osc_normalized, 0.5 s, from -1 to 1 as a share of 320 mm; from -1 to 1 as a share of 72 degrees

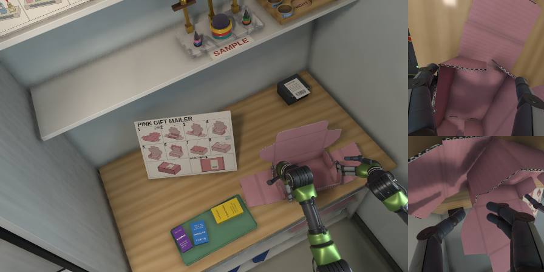R 632 -138 104, 80 26 -54, -19 97 18, 37, tips 0 -28 145, 12 27 146, -12 27 146. L 682 119 74, 9 0 -100, 100 0 9, 126, tips 0 81 143, 12 -75 146, -12 -77 145. Base. Camera 181 512 1411, 55 -13 -83, -42 -90 -14

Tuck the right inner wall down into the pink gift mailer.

[-0.009, -0.004, 0.036, -0.001, -0.007, -0.005, 0.40, 0.000, 0.000, 0.000, 0.000, 0.000, 0.000, 0.000, 0.000, 0.000, 0.000, 0.000, 0.000, 0.000, 0.000, 0.000, -0.97, 0.000, 0.000, 0.000, 0.000, 0.000, 0.000, 0.000, 0.000, 0.000, 0.000, 0.000, 0.000]
